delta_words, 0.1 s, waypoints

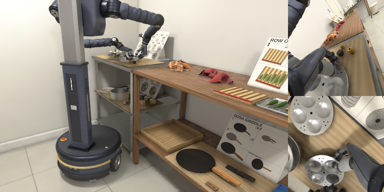R -66 274 1896, -70 60 -37, 40 77 49, 4, tips 15 37 125, 24 56 126, 6 56 126, -10 40 66, -21 39 60. L -121 288 1777, 30 94 -17, -82 34 46, 0, tips 17 -50 117, 23 -57 123, 6 -55 120, -10 -40 63, -21 -39 56. Base. Camera 1168, 1 33 95, 100 -2 0

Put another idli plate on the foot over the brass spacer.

R right 0 tipaway 0 close 4t500508499i499499499m500496498r500500500l500500499 L away 1 tipaway 0 open 21t498521508i501493503m501490505r500500502l500501502 B501500500
